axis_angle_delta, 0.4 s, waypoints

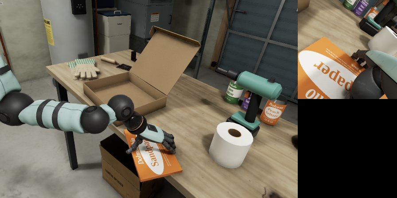R 399 -380 2, -1 -1 -100, 91 -41 -1, 96, tips 14 -31 111, 28 125 111, 5 125 113, -18 125 109, -42 113 95. Base. Camera 6 -716 536, 62 58 -53, 72 -69 9

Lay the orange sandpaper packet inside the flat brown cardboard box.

position: -0.2 0.0 -0.1; rotation: 0.87 -0.05 0.49 0.5; thumb: 0.0 0.0 0.1; index: 0.0 -0.1 0.1; middle: 0.0 0.0 0.1; ring: 0.1 -0.1 0.1; little: 0.0 0.0 0.0
